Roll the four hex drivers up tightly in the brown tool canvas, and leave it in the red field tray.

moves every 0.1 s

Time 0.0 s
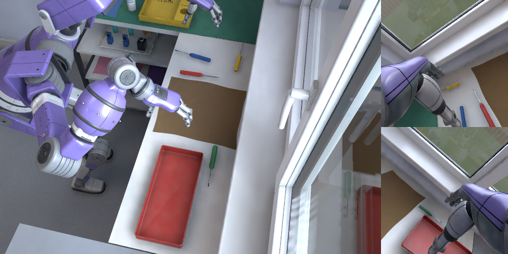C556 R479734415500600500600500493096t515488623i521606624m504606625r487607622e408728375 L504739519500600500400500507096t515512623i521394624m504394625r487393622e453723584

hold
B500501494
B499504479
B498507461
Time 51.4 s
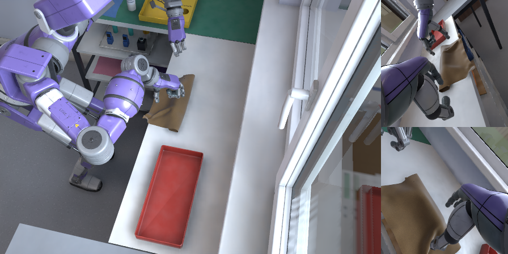C556 R477782469503600493597498523055t515499624i515595625m507543574r490540566e428744395 L482780524515599494494507600017t517476606i517430608m506457574r490460566e433741611

R510501510505525502500
R508501508504520501500
R505501507503514500500
R503500504502508500500
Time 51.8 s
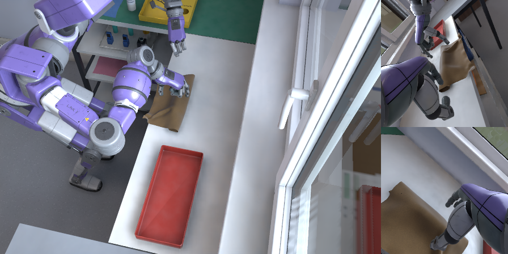C556 R481782473500600499600500494055t515499624i515595625m507543574r490540566e435746403 L482781524515599494494507600017t517476606i517430608m506457574r490460566e433741611

hold
hold
hold
Rm500500501
Rt500498500i502503500m499501511r500499505
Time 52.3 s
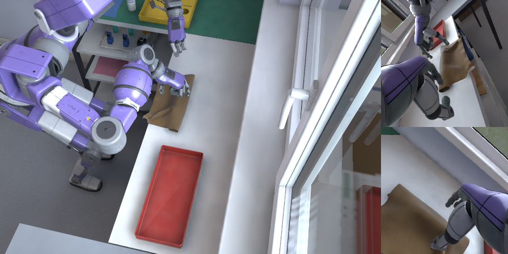C556 R481782473500600500599500490055t515499624i515595625m507543575r490540566e435746404 L482781524515599494494507600017t517476606i517430608m506457574r490460566e433741611

Rt500493500i504507500m498512532r499501524
Rt500491499i505509499m498540546r498527550
Rt500492498i504507499m498559536r498554549
Rm500542517r498562526
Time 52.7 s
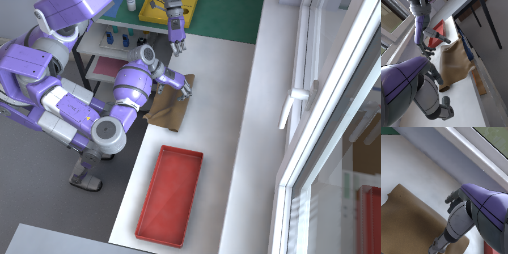C556 R481782473500600500599500490093t515489623i520605624m504591626r488578623e435746404 L482781524515599494494507600017t517476606i517430608m506457574r490460566e433741611

Ri501502500m500523501r500534505
Rm500510499r500517498
Rr500508499
Rt500502501m500499500r500503499
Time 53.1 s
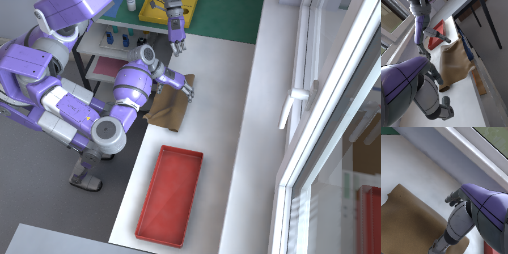C556 R481782473500600500599500490096t515488623i521606624m504606625r488606622e435746404 L482781524515599494494507600017t517476606i517430608m506457574r490460566e433741611

R504504504t500511502i500494501m500491500r500493499
R511510510i500489501m500489500r500489500
R511517511500501500500t500507501i500493501m500495500r500495500
R505522506t500503500i500495500m500497500r500497500
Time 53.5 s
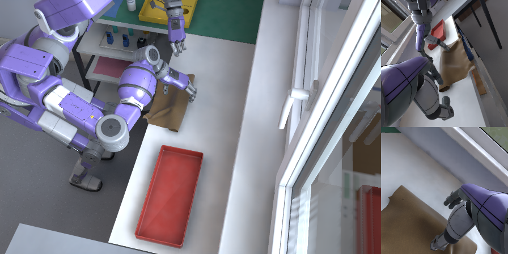C556 R485788477499600500599501489082t515498625i521596626m504596625r488597622e437748407 L482781524515599494494507600017t517476606i517430608m506457574r490460566e433741611

R501522502t500503500i500499500
R500519500t500501500i500498500e498507499
R500517500t500503500i500498500m500499500
R500515500t500499500i501500500r500499500
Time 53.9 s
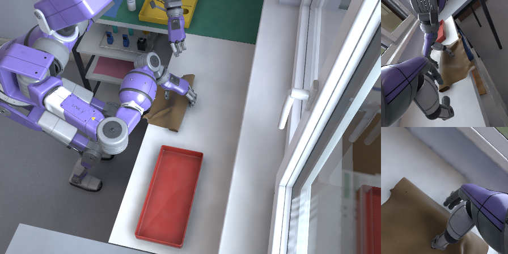C556 R485796477500600500599500489077t515501625i521593626m504594625r488595621e437752407 L482781524515599494494507600017t517476606i517430608m506457574r490460566e433741611

R499511500t500504500i500495500m500494500r500494500
R498505500t500509500i500490500m500489500r500488500
R497502500t500510500i500489500m500488500r500488500
R497502500t500510500i500489500m500488500r500488500
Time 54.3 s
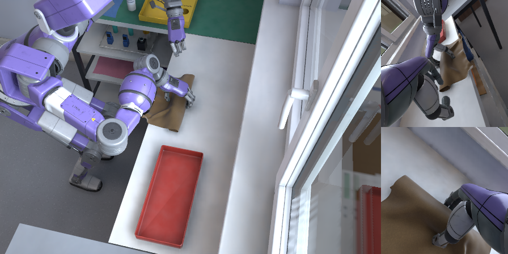C556 R484797477500600500599500489061t515507625i521583626m504583625r488583622e436754407 L482780524515599494494507600017t517476606i517430608m506457574r490460566e433741611

R497502501t500510500i500488500m500488500r500488500
R497502501t500510500i500488500m500488500r500488500
R497502501t500510500i500488500m500488500r500488500
R496503500t501497500i500487500m500488500r500488500
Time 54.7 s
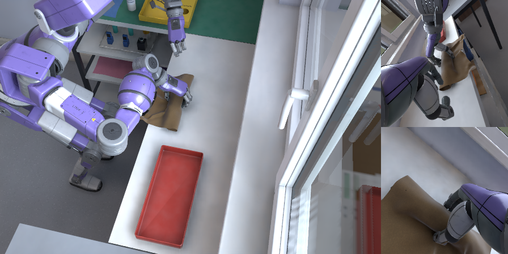C556 R483797477500600500599500489045t515512625i521573626m504571626r488569622e436754407 L482781524515599494494507600017t517476606i517430608m506457574r490460566e433741611

R496503500i500488500m500500499r500489500
R495503501t500507499i500496498m500499499r500496499
R495503501t500515499i500496498m500500499
R495503501t500519498i500494497m500497499
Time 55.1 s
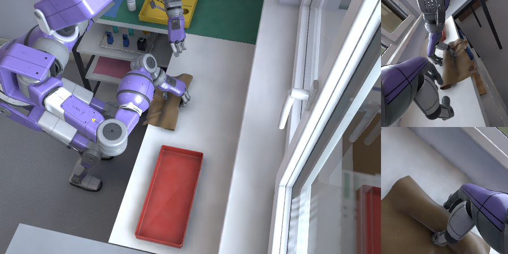C556 R482797477501600500599499489045t516510624i521570626m504569625r487566622e436754407 L482781524515599494494507600017t517476606i517430608m506457574r490460566e433741611

hold
Rm500497499
hold
R499502500
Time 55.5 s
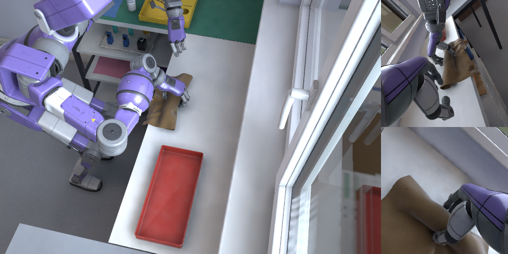C556 R481797478500600500599500489043t516511624i521571625m504569625r487567622e436754407 L482781524515599494494507600017t517476606i517430608m506457574r490460566e433741611

hold
hold
hold
R499494500
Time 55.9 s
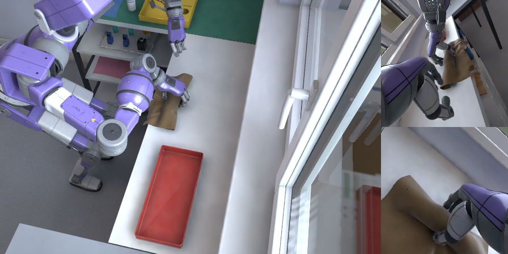C556 R481797478500600500599500489043t516511624i521571625m504569625r487568622e436754407 L482781524515599494494507600017t517476606i517430608m506457574r490460566e433741611

R499484500499500500500
R499471501499500497500e504483500
R499462501499500495500e504478499
R499456500499500494500e504477501
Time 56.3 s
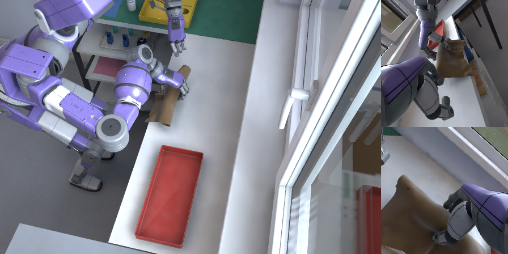C556 R481784478505600499599495489043t516511624i521570625m504569625r487568622e437748407 L482780524515599494494507600017t517476606i517430608m506457574r490460566e433741611

R499456499499500494500e503477500
R500458494499499494500e499478495
R501461485499500493500e493480488
R502473470499500493500e482488476
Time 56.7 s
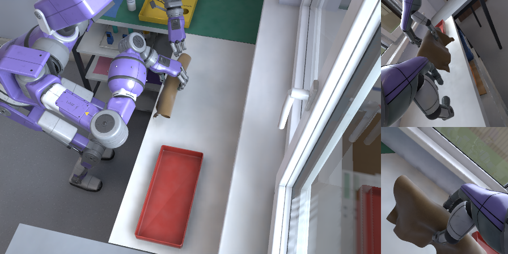C556 R481768475514599498598486489043t516511624i521570625m504569625r487568622e436739405 L482781524515599494494507600017t517476606i517430608m506457574r490460566e433741611

R505487457499500494500e471498464
R506498451499500495500e465504463
R506501450498500495500e461505463
R505502449498501495500e459506467
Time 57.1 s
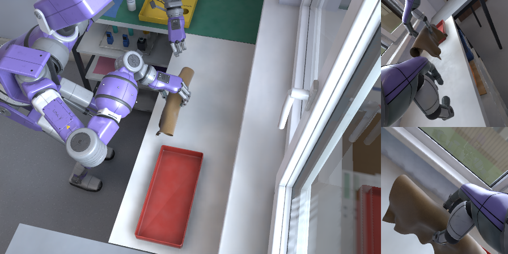C556 R485765451524597496597476490043t516511624i521570625m504569625r487568622e422739389 L482781524515599494494507600017t517476606i517430608m506457574r490460566e433741611

R505503449499501495500e457506470
R506503450499500495500e457504475
R506503448498500495500e456503478
R506502448499500495500e459502483
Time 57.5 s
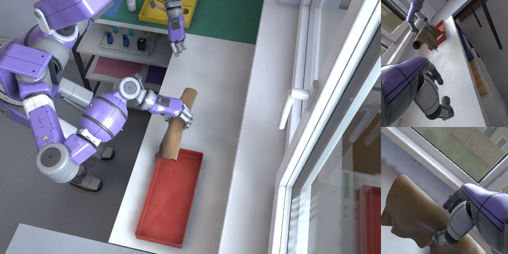C556 R487766429531595494594469490043t516511624i521570625m504569625r487568622e403741378 L482781524515599494494507600017t517476606i517430608m506457574r490460566e433740611

R506503450499501495500e462502486
R505503450499501494500e464501490
R505502450499500494500e466499492
R505502450499500495500
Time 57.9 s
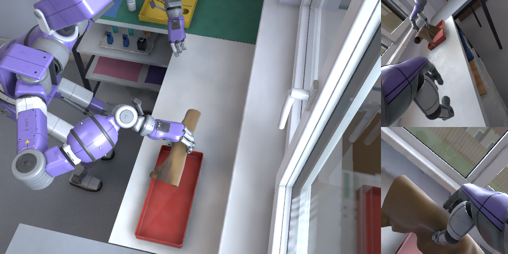C556 R490768407538592492592461490043t516511624i521570625m504569625r487567622e388741373 L482781524515599494494507600017t517476606i517430608m506457574r490460566e433741611

R506503449498501495500
R506503449498501495500
R506502452499501495500
R505502460499500495500
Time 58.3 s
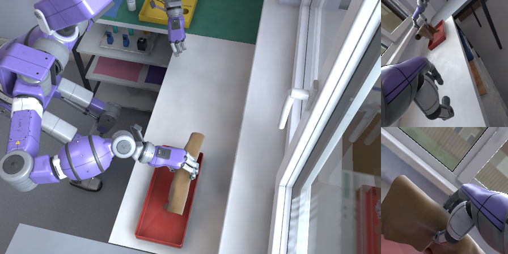C556 R493769385545589490588454490043t516511624i521570625m504569625r487567622e379741371 L482781524515599494494507600017t517476606i517430608m506457574r490460566e433741611

R503502469
R501501483500501498500
R500500495500501499500
hold
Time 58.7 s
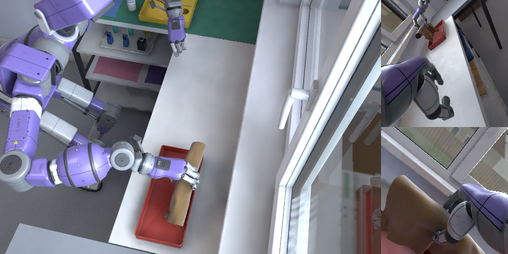C556 R494769379547588490587452490043t516511624i521570625m504569625r487567622e377741371 L482781524515599494494507600017t517476606i517430608m506457574r490460566e433741611

hold
hold
hold
hold
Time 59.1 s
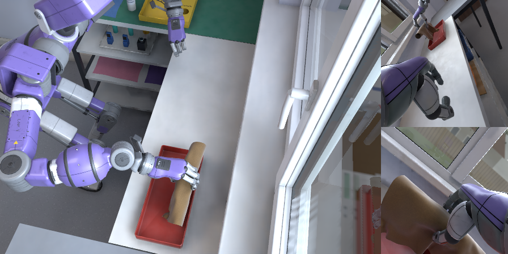C556 R494769379547588490587452490043t516511624i521570625m504569625r487567622e377741371 L482781524515599494494507600017t517476606i517430608m506457574r490460566e433741611

hold
hold
hold
hold
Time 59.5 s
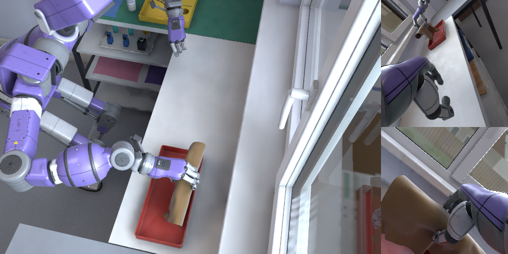C556 R494769379547588490587452490043t516511624i521570625m504569625r487567622e377741371 L482781524515599494494507600017t517476606i517430608m506457574r490460566e433741611

hold
hold
hold
hold
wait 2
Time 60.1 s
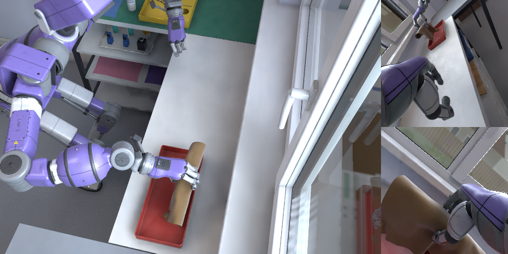C556 R494769379547588490587452490043t516511624i521570625m504569625r487567622e377741371 L482781524515599494494507600017t517476606i517430608m506457574r490460566e433741611

hold
hold
hold
hold
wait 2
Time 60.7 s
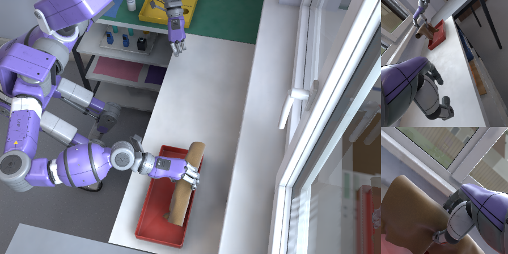C556 R494769379547588490587452490043t516511624i521570625m504569625r487567622e377741371 L482781524515599494494507600017t517476606i517430608m506457574r490460566e433741611

hold
hold
hold
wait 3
R502514500
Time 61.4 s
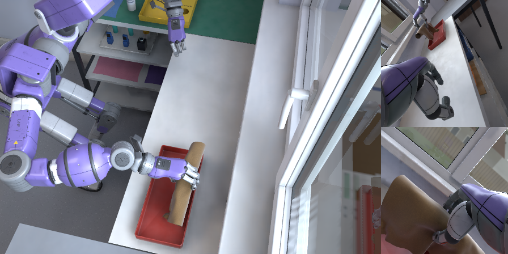C556 R494769379547588490587452490043t516511624i521570625m504569625r487567622e377741371 L482781524515599494494507600017t517476606i517430608m506457574r490460566e433741611

R502527500
R497532501
R490530502
R485527503
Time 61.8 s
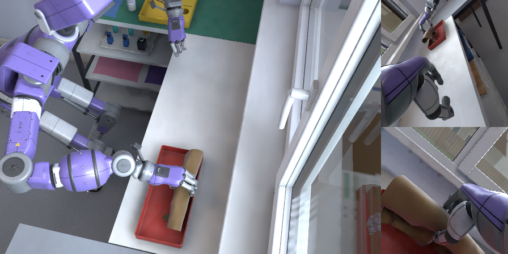C556 R492783380547588490587452490043t516511624i521570625m504569625r487567622e376744371 L482781524515599494494507600017t517476606i517430608m506457574r490460566e433741611

R482522504500500501500
R480517505501500504500
R480513505501500505500
R480511505501500507500
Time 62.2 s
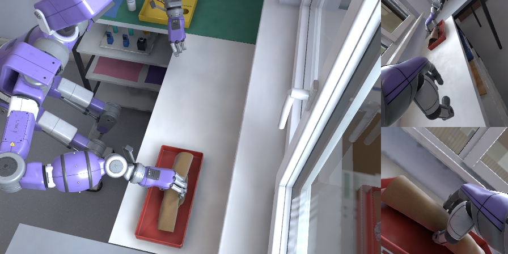C556 R483790382542590490590457490043t516511624i521570625m504569625r487568622e370744371 L482781524515599494494507600017t517476606i517430608m506457574r490460566e433741611

R484509503502500509500
R493507501503500514500
R501506499504500518500
R504505500505500520500e526500500
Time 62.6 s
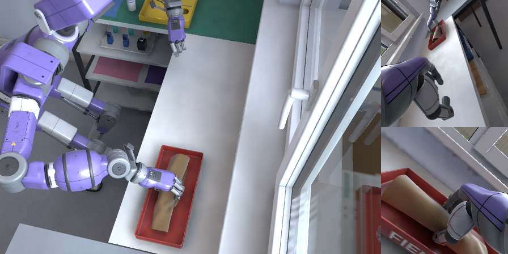C556 R480794382521598495597478488043t516511624i521570625m504569625r487568622e372743371 L482781524515599494494507600017t517476606i517430608m506457574r490460566e433741611

R504505500505500521500
R503503500504499518500
R502503500503500513500i499492499r500497499
R501501500502500507500t499511499i499496499m500501500r500501499
